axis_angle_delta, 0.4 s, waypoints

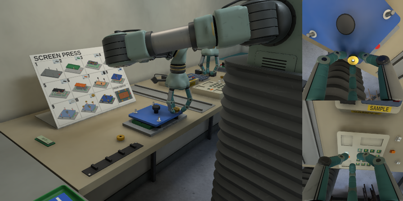R 542 -212 920, 0 0 -100, -24 -97 0, 25, tips 0 -20 147, 18 10 147, -18 10 146. L 359 181 859, 0 0 -100, 97 -23 0, 35, tips 0 25 147, 22 -12 147, -22 -12 146. Base. Camera -328 826 1229, 75 -57 -34, -60 -80 0

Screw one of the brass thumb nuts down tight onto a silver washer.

right position: 0.0 0.0 0.0; gripper: 2.5; thumb: 0.0 0.1 0.0; index: 0.0 -0.1 0.0; middle: 0.0 0.0 0.0
left position: 0.0 0.0 0.0; rotation: 0.00 0.00 1.00 63.8; gripper: 3.5; index: 0.0 0.0 0.0; middle: 0.0 0.0 0.0
base: 0.0 0.0 0.0
